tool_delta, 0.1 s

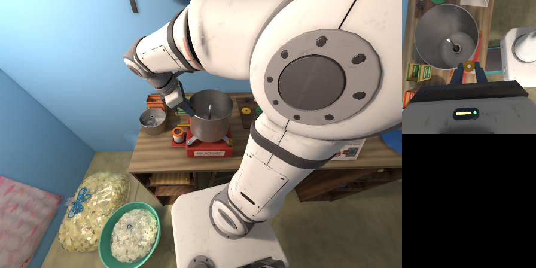R -38 371 390, 47 88 12, 23 1 -97, 27. Base. Camera 689, 0 80 60, 100 0 0

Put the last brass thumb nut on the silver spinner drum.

R451510509501500497493
